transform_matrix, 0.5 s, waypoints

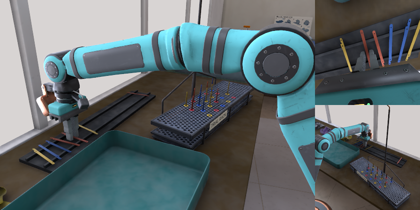R 872 301 29, 0 0 -100, -30 95 0, 13. Base. Camera 189 600 438, 65 -65 -39, -70 -72 2
matrix: -0.953 -0.302 -0.002 0.872 -0.302 0.953 0.001 0.301 0.002 0.002 -1.000 0.029; gripper: 0.013
base: 0.000 0.000 0.000

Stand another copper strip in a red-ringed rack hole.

matrix: -0.951 -0.309 0.010 0.872 -0.309 0.951 0.005 0.301 -0.011 0.002 -1.000 0.028; gripper: 0.009
base: 0.000 0.001 0.000
